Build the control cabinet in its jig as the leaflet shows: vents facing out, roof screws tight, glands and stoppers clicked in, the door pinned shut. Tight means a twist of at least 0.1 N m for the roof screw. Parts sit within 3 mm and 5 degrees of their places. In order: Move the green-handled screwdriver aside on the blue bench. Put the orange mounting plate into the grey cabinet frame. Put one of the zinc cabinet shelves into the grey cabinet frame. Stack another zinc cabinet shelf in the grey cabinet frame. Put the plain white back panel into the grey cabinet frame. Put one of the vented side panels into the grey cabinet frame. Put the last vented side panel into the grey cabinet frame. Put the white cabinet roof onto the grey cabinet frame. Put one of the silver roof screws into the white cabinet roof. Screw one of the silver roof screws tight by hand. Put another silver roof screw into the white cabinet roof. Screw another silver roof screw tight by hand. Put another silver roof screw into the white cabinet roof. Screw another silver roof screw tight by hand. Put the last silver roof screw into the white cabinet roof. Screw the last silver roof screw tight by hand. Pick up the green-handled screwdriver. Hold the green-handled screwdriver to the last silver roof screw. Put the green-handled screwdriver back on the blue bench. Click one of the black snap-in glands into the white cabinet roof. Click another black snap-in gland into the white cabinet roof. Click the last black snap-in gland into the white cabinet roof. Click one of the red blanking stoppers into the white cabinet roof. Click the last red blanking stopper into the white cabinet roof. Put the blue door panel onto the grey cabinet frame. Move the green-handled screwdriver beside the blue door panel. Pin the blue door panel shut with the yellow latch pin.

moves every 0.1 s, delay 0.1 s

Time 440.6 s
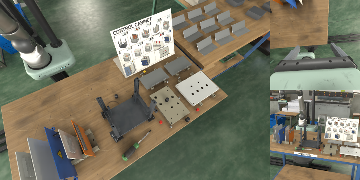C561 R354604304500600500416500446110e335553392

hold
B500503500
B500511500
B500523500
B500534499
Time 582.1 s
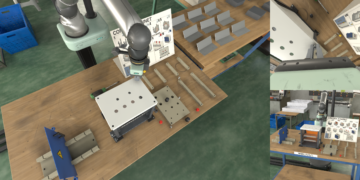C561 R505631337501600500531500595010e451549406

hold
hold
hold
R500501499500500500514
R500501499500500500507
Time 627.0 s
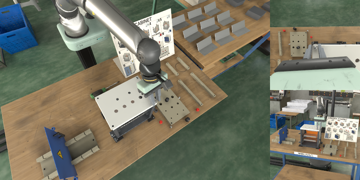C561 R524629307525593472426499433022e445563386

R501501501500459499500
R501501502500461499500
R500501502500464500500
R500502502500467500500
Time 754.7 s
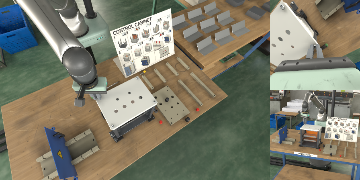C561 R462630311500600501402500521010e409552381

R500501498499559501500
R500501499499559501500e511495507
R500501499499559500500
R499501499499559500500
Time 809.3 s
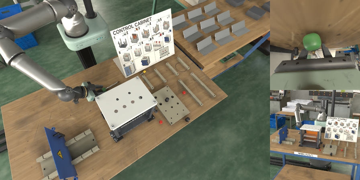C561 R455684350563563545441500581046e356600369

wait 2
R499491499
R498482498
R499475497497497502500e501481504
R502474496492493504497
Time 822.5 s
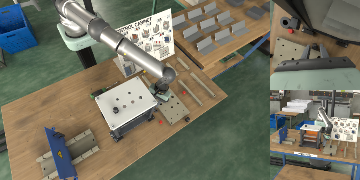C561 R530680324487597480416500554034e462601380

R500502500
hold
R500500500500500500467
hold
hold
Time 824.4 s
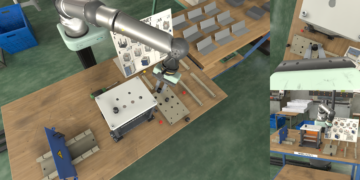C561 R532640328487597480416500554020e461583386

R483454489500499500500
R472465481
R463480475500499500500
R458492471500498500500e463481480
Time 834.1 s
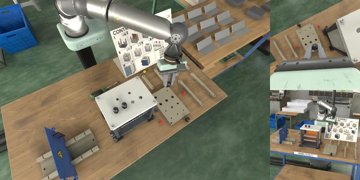C561 R540631330506595470402500480020e453573385

R463472480500515501500e481484497
R457485475500516501500e478487493
R456497472500517500500e477491491
R457505471500516500500e478495491
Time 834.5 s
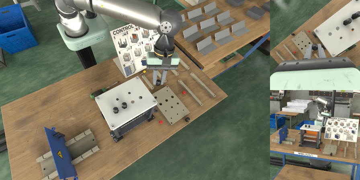C561 R523618322499595470400500502020e445566383

R460507473499514500500e480496490
R467509479499510500500
R475510483500506500500
R482509488
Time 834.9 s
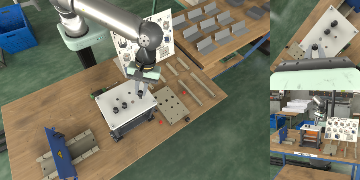C561 R505621310493595470403500524020e434564379

R487508492500501501500
R493505495
R499502498500500500500
R500500500
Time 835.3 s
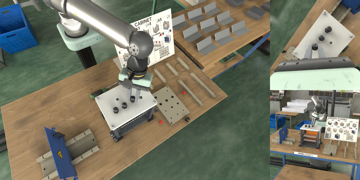C561 R500624307492595470403500525020e432564378

hold
hold
hold
hold
R500504500
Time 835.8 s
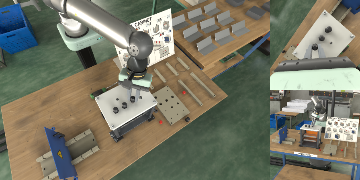C561 R500624307492595470403500525020e432564378

R500509500
R500510500
R500509500
R500508500
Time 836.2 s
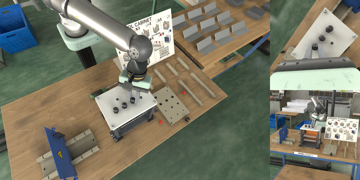C561 R500628307492595470403500525020e432564378

R499506499
R500505499
R500505499500500500500
hold
hold
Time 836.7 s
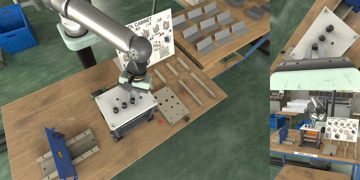C561 R500628307492595470403500525020e432564378

R500503499
R500502499
R500500499
R500499499
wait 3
R500499499500500500514
R500499499500500500510
hold
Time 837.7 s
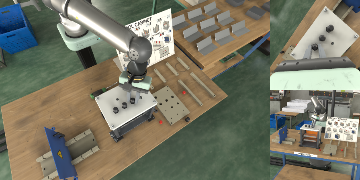C561 R500628307492595470403500525030e432564378

hold
hold
hold
R500494501
R500489502500500500503
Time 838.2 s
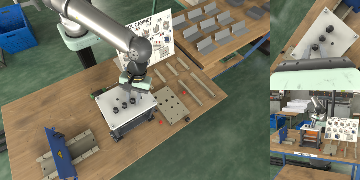C561 R500628307492595470403500525030e432564378

R500483502
R501481502
R501483502
R501488501
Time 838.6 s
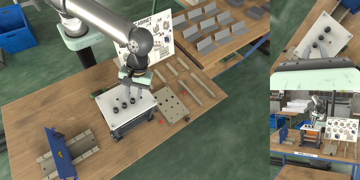C561 R500620308492595470403500525033e432562380

R500494500e498501499
hold
hold
hold
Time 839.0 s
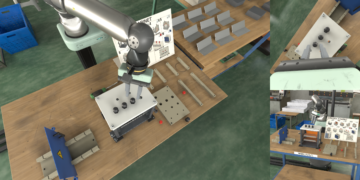C561 R500618308492595470403500525033e432562379

hold
R504501501500499499500
R512503504501498496500
R524505509503497491500
R536506513505495486500
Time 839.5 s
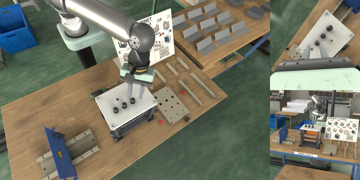C561 R504619309497596471403504523033e432562379

R548505518507494482500e506506499
R558503523508494478500e509506500
R568497527509494473500e508508498
R573489530510495469500e508509497
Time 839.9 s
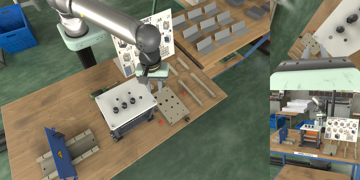C561 R527621317528594482406531517033e435565379

R577480532512497466500e509512497
R578469531513500464500e510514497
R574459525514503462500e510515497
R567451519516507461500e509515497
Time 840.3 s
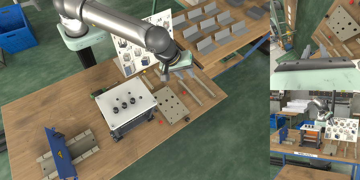C561 R560610330571570498432570524033e440570378

R557447508518512461500e509516497
R546447496520517463500e510517497
R533453483522520467500e511517498
R521464472523523472500e511518498
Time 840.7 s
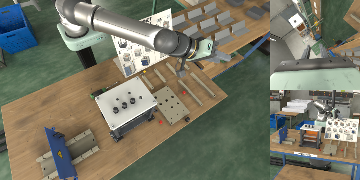C561 R585586330598517489492581558033e446579377

R511479465525526477500
R503495461527527481500e511519499
R496511461528526487500e510518500
R492527465528525493500e511518500
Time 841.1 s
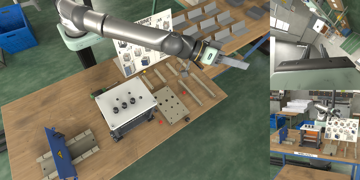C561 R587581316591500459534554577033e450584377

R489538473528523497500e510516501
R489545481527520500500e509515503
R488548490526517503500e509514502
R489548498524514505500
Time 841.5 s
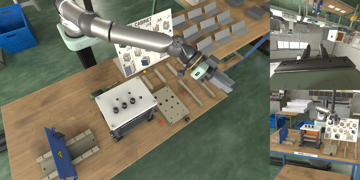C561 R582601306572524435563516576033e455593377

R490543503520511506500
R492536506517508505500
R493528507513506504500
R494520506509504504500
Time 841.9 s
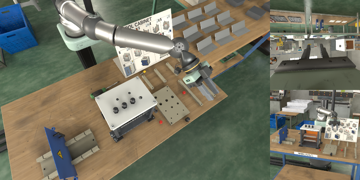C561 R579616308562544435571503570033e457595378

R497512504506502503500
hold
hold
hold
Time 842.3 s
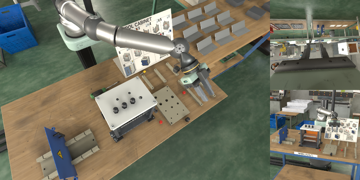C561 R577621309559550437573500568033e458596378

R500502500
R500508500e500510499
R500516500e500518499
R500523500e499521499
R500523500e499521499
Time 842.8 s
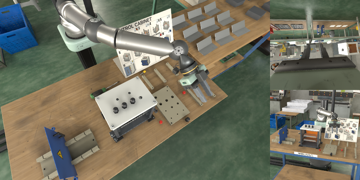C561 R577625309559550437573500568033e458600378

R500520500e500519500
R500518500e500518500
R500518500e500518500
R500518500e500518500
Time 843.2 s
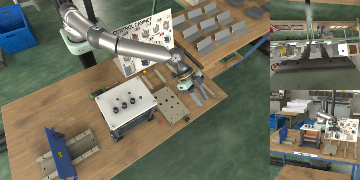C561 R577635309559550437573500568033e458611378

R500514500e500517501
Re502511501
hold
hold
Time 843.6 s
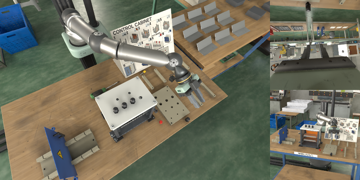C561 R577639309559550437573500568033e458616378

hold
hold
R501509501500500500505
R503519502500500500503
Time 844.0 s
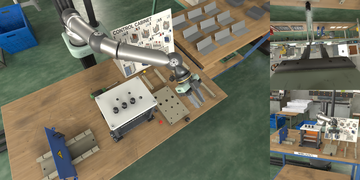C561 R578640309559550437573500568033e458616378

R505527503
R505531503
R504532502
R502533501
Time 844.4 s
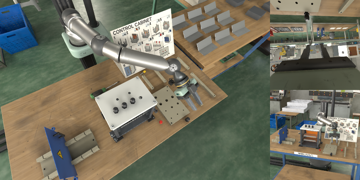C561 R579654310559550437573500568036e460622378

R501532500
R500531498
R498526496
R497521495
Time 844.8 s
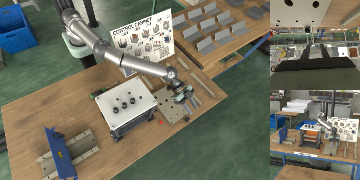C561 R580666310559550437573500568036e460627378

R496516494
R497514495
R498508497
R499502499
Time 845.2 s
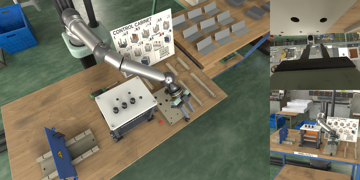C561 R578673307559550437573500568036e460632377

hold
R500500500
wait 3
R500503497
R499506494
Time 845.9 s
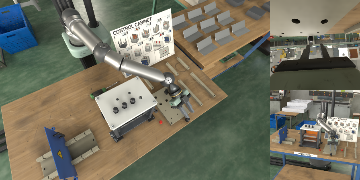C561 R578673307559550437573500568036e460632377

R499509492
R499510492499501499500
R500510493
R501508495500500500500
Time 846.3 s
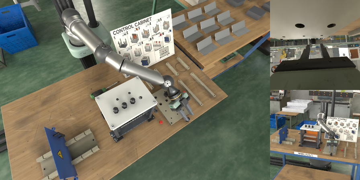C561 R578677304559549436574500568036e462636379

R501507497
R501507498
R500504498
hold
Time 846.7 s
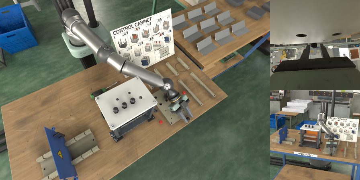C561 R578680303559550436574500568036e463638380

R500500500
R500500500500500500465
hold
hold
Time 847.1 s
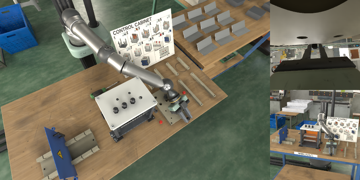C561 R578680302559550436574500568020e463638380

hold
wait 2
R500495501
R500489504
R501485507
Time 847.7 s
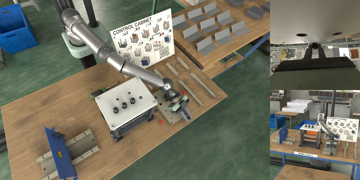C561 R578678303559550436574500568020e463637380

R503483511
R503479513
R503475513
R502467510
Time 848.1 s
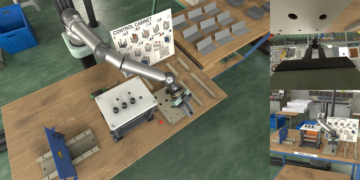C561 R579670308559549436574500568020e461631378

R501459507
R498454506
R495453506
R491451506e488475496
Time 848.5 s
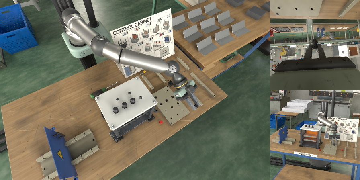C561 R579652311559549436574500568020e459621378

R486450507e483473494
R482451507e479470494
R477453507500501500500e476471493
R469459506500503500500e471470492
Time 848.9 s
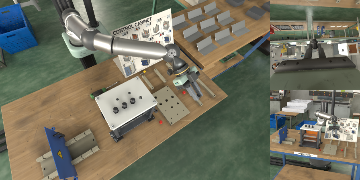C561 R571627315558549436574500567020e449606375

R461466504500506500500e465470492
R453477501501508500500
R448489498501510500500
R445496496500511501500
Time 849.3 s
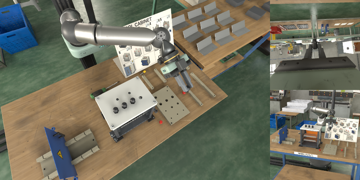C561 R554617316552549430580500560020e436596372

R445499496500512501500
R445501495501512500500e463484498
R447502495501512500500e464488499
R455504495501509500500
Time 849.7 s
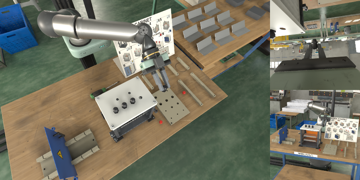C561 R529616315539549422589500545020e418587371

R465507495500506500500
R471510494
R476512494501502501500
R481511494
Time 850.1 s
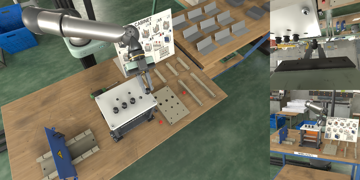C561 R514619313533549420592500538020e406583371

R486509495500500500500
R491505497
hold
hold
